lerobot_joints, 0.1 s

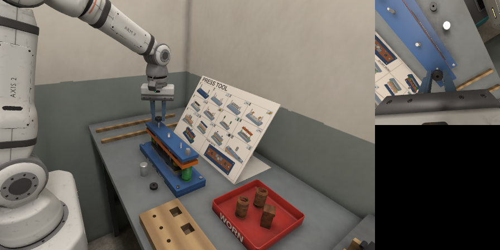R joints -17 9 112 0 59 -44, 480 129 166, 0 0 -100, -87 49 0, 25. Torso joints 410. Base. Camera 187 -529 490, 48 76 -44, 85 -52 4
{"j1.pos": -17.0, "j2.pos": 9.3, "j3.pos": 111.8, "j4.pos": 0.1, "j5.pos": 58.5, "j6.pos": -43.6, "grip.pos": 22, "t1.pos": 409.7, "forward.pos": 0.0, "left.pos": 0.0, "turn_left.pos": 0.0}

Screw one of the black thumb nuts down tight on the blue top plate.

{"j1.pos": -16.9, "j2.pos": 9.6, "j3.pos": 112.2, "j4.pos": 0.1, "j5.pos": 57.9, "j6.pos": -43.7, "grip.pos": 0, "t1.pos": 409.7, "forward.pos": 0.2, "left.pos": 0.0, "turn_left.pos": 0.0}
